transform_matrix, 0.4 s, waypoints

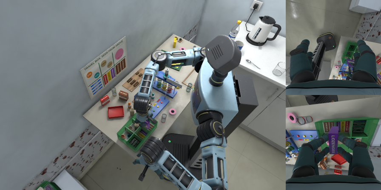R 380 109 173, -7 -12 -99, 55 82 -14, 18, tips 19 -17 131, 19 17 131, -19 17 131, -19 -17 130. L 322 402 318, 0 -1 -100, 94 -34 0, 112, tips 19 66 131, 19 -66 131, -19 -66 131, -19 66 131. Base. Camera 335 632 1190, 6 -57 -82, -99 -13 1
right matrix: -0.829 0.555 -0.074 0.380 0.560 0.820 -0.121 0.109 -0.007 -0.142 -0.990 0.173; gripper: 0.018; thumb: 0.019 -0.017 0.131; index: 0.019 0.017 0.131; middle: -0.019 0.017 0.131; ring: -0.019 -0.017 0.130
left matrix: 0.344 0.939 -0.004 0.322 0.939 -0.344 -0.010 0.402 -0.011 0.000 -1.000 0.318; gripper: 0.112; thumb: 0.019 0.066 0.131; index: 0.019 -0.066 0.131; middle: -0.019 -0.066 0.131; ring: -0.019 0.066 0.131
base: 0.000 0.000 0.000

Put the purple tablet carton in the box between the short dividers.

right matrix: -0.863 0.504 -0.039 0.377 0.505 0.859 -0.081 0.115 -0.007 -0.090 -0.996 0.128; gripper: 0.003; thumb: 0.019 -0.013 0.129; index: 0.019 0.010 0.128; middle: -0.019 0.010 0.128; ring: -0.019 -0.011 0.128
left matrix: 0.344 0.939 -0.004 0.322 0.939 -0.344 -0.009 0.400 -0.010 -0.001 -1.000 0.319
